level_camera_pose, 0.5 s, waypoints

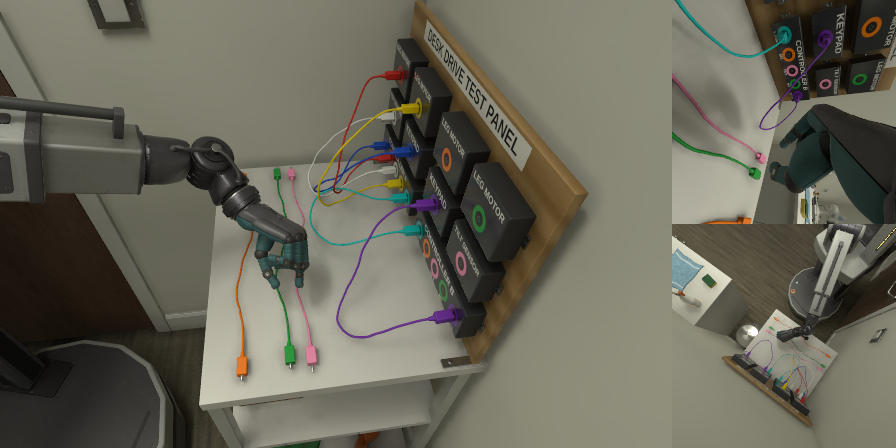R -68 551 395, 7 77 -63, 99 -13 -4, 10, tips 15 27 121, 15 67 123, 6 37 87, -9 32 78, -18 32 70. Base. Camera 644, 2 72 69, 100 -2 0
R483638349507577437599487496010t500500500i500500500m500500500r500500500l500500500 B500500500

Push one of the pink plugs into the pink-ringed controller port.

R491651336510564424599501514010t499501500r500500499
